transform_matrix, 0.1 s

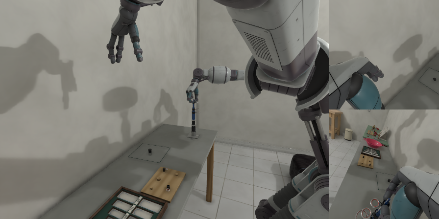R 673 -282 286, -14 8 -99, 14 99 6, 5, tips 24 39 132, 27 73 135, 9 56 79. L 544 425 638, 0 0 -100, -100 0 0, 119, tips 21 14 152, 30 -130 154, 6 -130 154. Camera -7 860 622, 63 -73 -28, -77 -64 -5
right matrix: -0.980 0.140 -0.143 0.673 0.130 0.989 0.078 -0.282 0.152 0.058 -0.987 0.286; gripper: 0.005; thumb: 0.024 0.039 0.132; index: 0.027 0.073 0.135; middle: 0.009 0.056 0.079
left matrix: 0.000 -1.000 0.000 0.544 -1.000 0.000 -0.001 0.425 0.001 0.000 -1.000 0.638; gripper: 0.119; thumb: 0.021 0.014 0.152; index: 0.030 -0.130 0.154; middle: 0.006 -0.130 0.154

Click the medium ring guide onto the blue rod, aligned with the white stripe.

right matrix: -0.980 0.140 -0.140 0.672 0.130 0.988 0.078 -0.281 0.150 0.058 -0.987 0.276; gripper: 0.000; thumb: 0.025 0.046 0.130; index: 0.028 0.066 0.132
left matrix: 0.000 -1.000 0.001 0.544 -1.000 0.000 -0.001 0.425 0.001 -0.001 -1.000 0.638
